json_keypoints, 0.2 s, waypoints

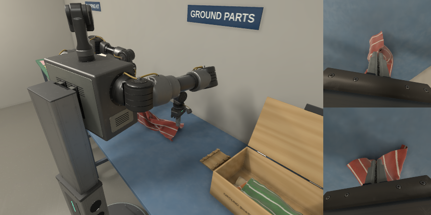R 519 -134 76, 0 0 -100, -100 -9 0, 2. L 463 199 191, -1 -11 -99, 100 1 -1, 2. Base. Camera -370 -711 803, 68 54 -49, 62 -79 -1
{"right": {"points": [519.5, -134.4, 195.9, 530.4, -133.3, 75.9, 508.2, -135.3, 76.0]}, "left": {"points": [464.2, 212.5, 310.0, 474.4, 199.0, 190.6, 452.1, 198.9, 190.8]}, "base": [0.0, 0.0, 0.000]}

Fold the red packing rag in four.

{"right": {"points": [519.1, -142.6, 220.3, 528.9, -141.7, 100.3, 508.9, -143.2, 100.3]}, "left": {"points": [471.7, 214.3, 316.1, 480.8, 202.0, 196.7, 460.8, 201.9, 196.8]}, "base": [-0.2, 0.0, 0.000]}
